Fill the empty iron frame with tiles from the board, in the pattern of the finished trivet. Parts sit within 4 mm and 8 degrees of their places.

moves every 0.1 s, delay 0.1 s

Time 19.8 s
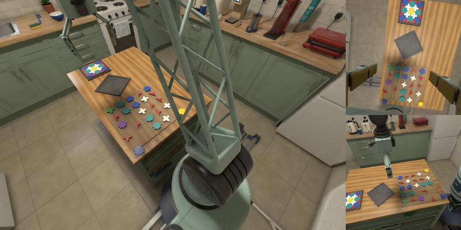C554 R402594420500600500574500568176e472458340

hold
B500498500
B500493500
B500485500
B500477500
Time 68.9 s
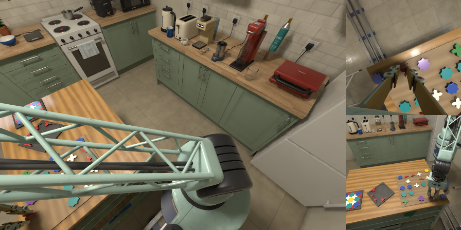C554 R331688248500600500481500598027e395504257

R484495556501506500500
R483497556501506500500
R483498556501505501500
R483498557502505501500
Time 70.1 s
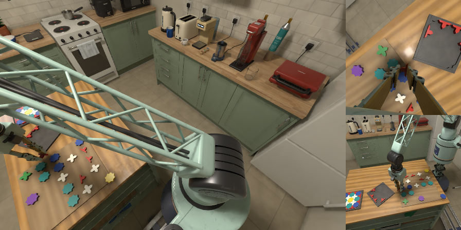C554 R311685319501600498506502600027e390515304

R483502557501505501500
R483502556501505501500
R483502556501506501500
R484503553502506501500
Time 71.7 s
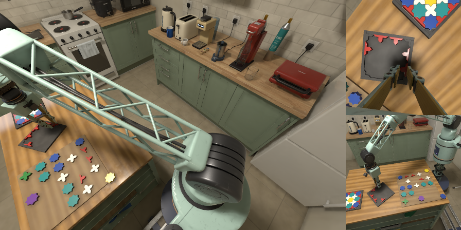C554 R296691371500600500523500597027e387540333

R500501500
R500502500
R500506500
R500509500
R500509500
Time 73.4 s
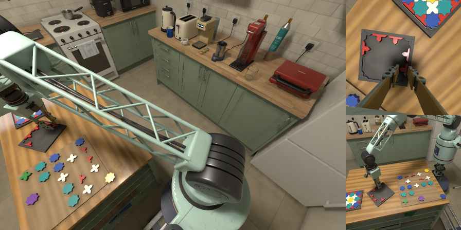C554 R296692371500600500523500597033e386541334

R514487486500505500500
R524489475500508500500
R532490467500510500500
R538492462499510499500
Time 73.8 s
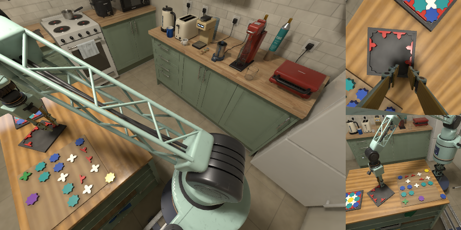C554 R305688361499600501533500594036e391527328

R540494460499510498500
R540496459499511498500
R540497458499511498500
R541497459499510498500
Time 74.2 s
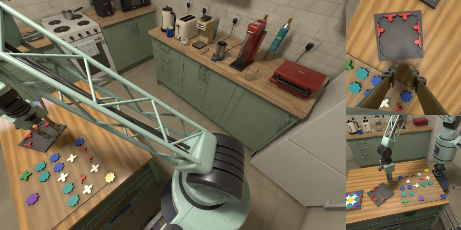C554 R319686347498600501546500589036e395515322

R541499459499510498500
R540499459499511498500
R540500459498511498500
R540501459498510497500
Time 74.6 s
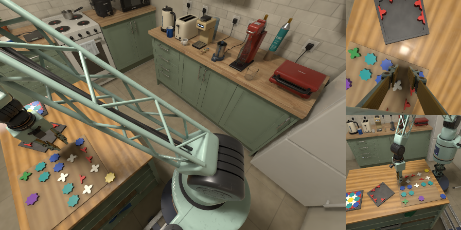C554 R338685327498600501560500580036e401501310

R540501459498510497500
R540502459499510498500
R540502459499510498500
R540503460499511498500
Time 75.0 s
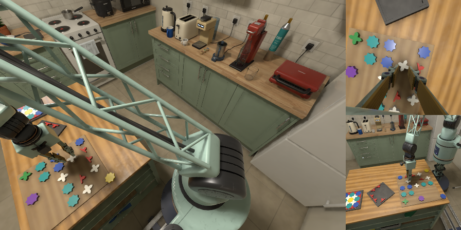C554 R353686312498600501570500571036e404495302

R538504461499511498500
R535505464498510498500
R531506469498510498500
R525507476499509498500
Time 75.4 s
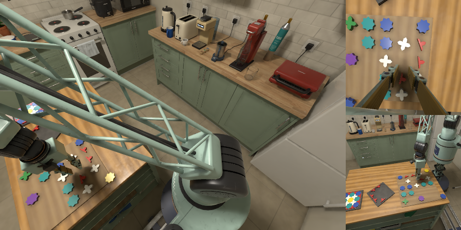C554 R370688295498600501581501558036e406490290

R519507481499507498500
R512507487
R507506493499501499500
R503504497
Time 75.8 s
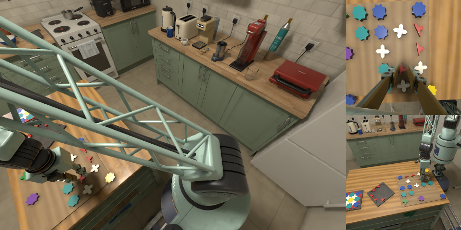C554 R376690289499600501585500553036e405491286

hold
hold
hold
R500504500
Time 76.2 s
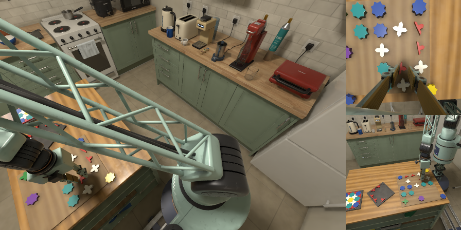C554 R376691289500600500585500553036e404491286

R500508500
R500510500
R500508500
R500504500
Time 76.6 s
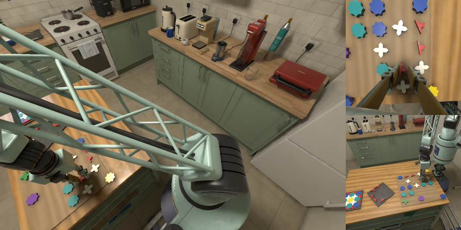C554 R376694289500600500585500553036e402494286

hold
hold
R500500500500500500480
hold
hold
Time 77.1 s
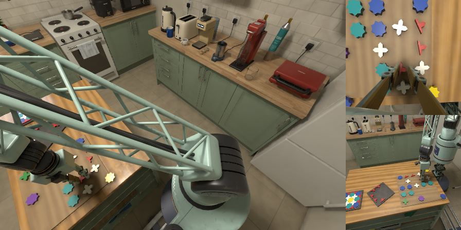C554 R376694289500600500585500553033e402494286

hold
hold
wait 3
R500493500
R499487501
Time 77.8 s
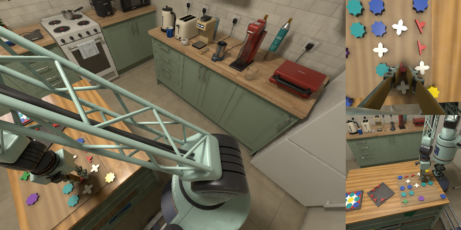C554 R376694289500600500585500553027e403494286

R492484504500497500500
R482487509500494500500
R470491516500492499500
R461492521500490500500
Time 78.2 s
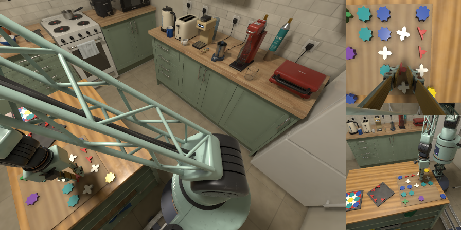C554 R371688291500600500582500558027e405491287

R455494524500489500500
R453496524500488501500
R452497525501488502500
R451498526501489502500
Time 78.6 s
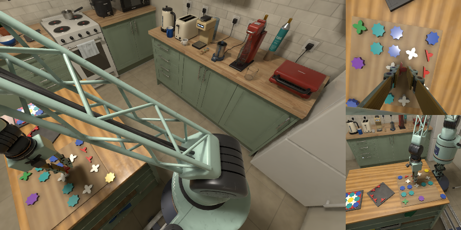C554 R353686301502600499571499570027e403494293

R452498526501489502500
R452499526501489502500
R453500525501488503500
R452500524501488503500
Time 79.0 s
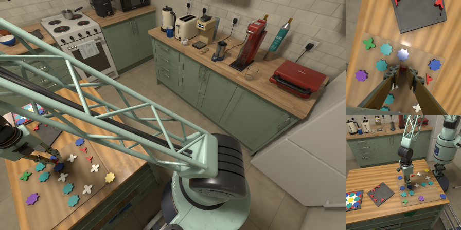C554 R333685312502600499559499581027e398502299

R452501525501489503500
R451501525501489502500
R452503525501489502500
R452504524501489502500
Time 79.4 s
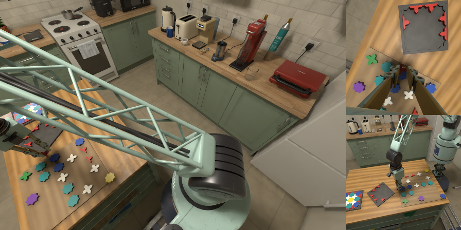C554 R313685322502600499544500590027e391513305

R456504523501488503500
R461504521501489503500
R467505517500491503500
R473505513500493503500
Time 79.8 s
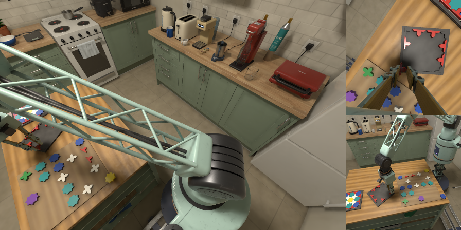C554 R295686332502600500529500596027e385527310

R480506510501495503500
R486507507501498502500
R493507503
R498507501
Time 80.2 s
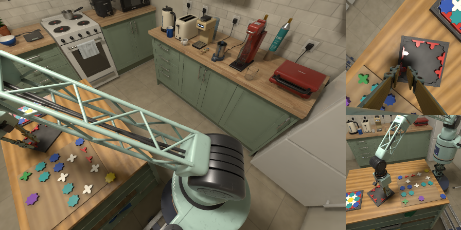C554 R288689336501600500523500597027e381536312

R500505500
R500503500
hold
hold
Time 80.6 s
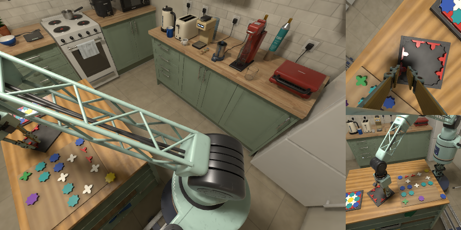C554 R287690336500600500523500597027e381537312

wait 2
R500501499
R500502499501500499500
R500506500
R500509500
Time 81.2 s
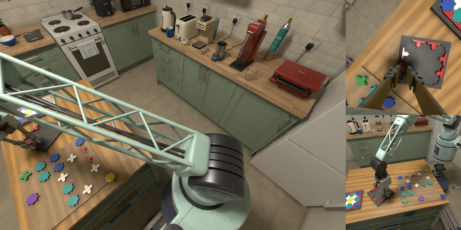C554 R287691336501600501523499597027e380538312

R500509500
R500507500
hold
hold
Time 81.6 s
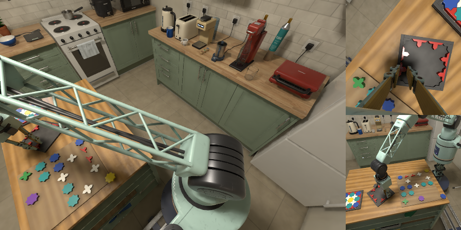C554 R287694335501600501523499597027e380540312

hold
hold
R500500500500500500510
R500500500500500500506
hold
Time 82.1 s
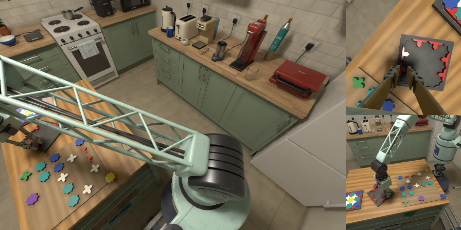C554 R287694336501600501523499597028e380540312

hold
R500499500
R500494500
R501489499500500500503
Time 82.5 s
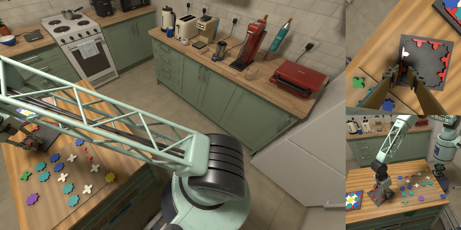C554 R287694336501600501523499597033e380540312

R508485499500501500500
R518485499500502500500
R533486498500502500500
R544489497499503500500
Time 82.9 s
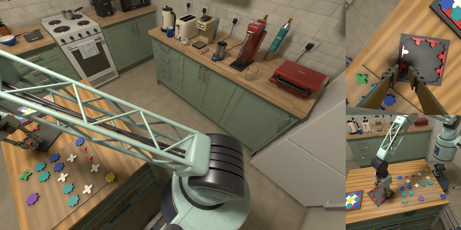C554 R291689335500600501525499597036e382533312

R552492496499504499500
R555494497499504499500
R557497496500503498500
R557498496500503498500
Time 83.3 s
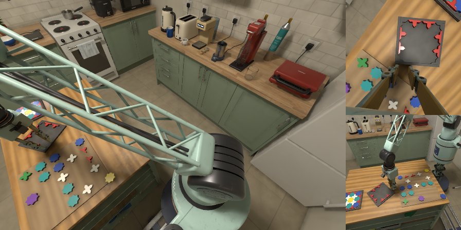C554 R314685334498600501530500595036e394512312

R556500495499504498500
R556500496499504497500
R555502497499504497500
R553504496499503497500
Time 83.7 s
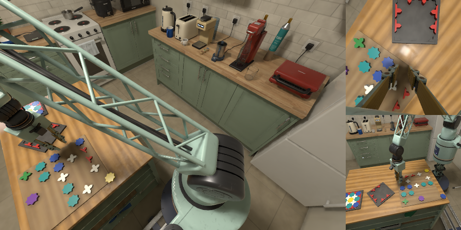C554 R337685332498600501535500594036e402501313

R548505497499503498500
R542506497499503498500
R533507498500503498500
R526508498500502497500
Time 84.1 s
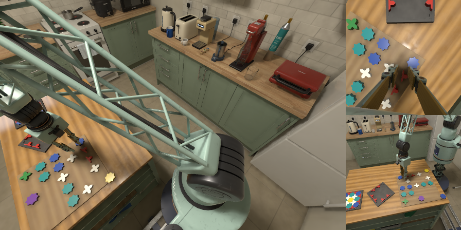C554 R355687330498600500538501592036e406496314

R516508499
R509508500500501498500
R503505500
hold
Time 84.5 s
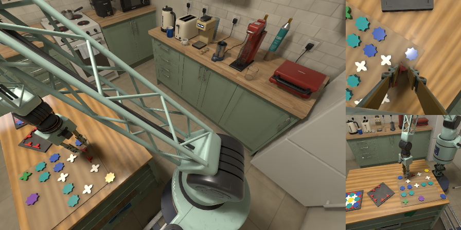C554 R363690330499600500540500591036e406496315

hold
R500500500
R500501500
R500504500
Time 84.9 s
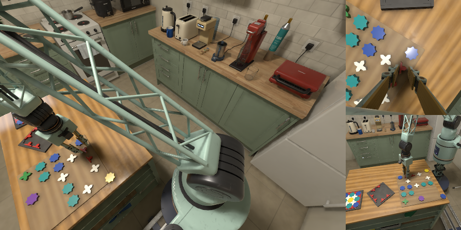C554 R363691330500600500541500591036e406497315

R499508500
R499509500
R500508500
hold
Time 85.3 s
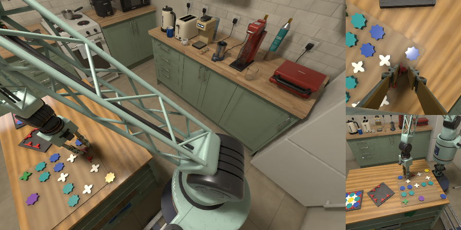C554 R363694330500600500541500591036e404499316

hold
R500500500
R500500500500500500480
hold
hold
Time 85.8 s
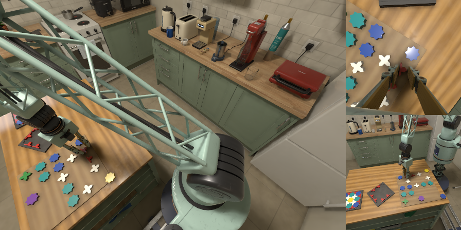C554 R363694330500600500541500591027e404500316

hold
hold
hold
R500493500
R499487500500499500500
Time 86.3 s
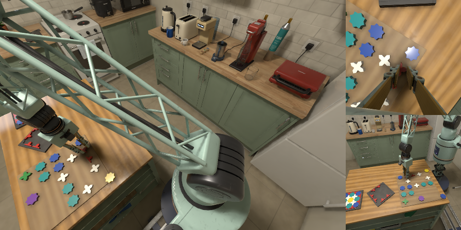C554 R363694330500600500541500591027e404500316

R495484502499493500500
R488487506499486500500
R480490510500479500500
R473492513500474500500
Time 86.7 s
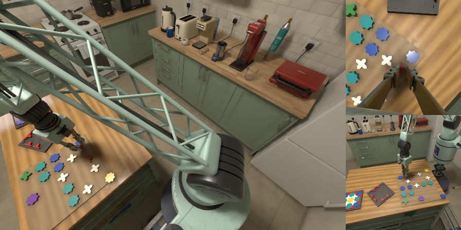C554 R360688331500600500528500596027e406496316

R466494516500472500500
R462495517500471500500
R461496518501471501500
R461498518501471502500
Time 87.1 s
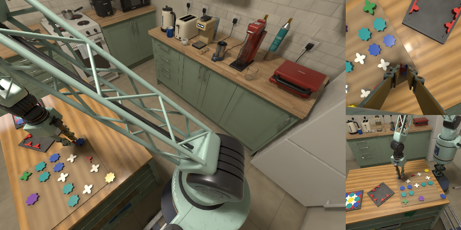C554 R343685339502600499481501598027e403502319

R462499518501471502500
R462500518500471502500
R462500518500471502500
R461501518501471502500
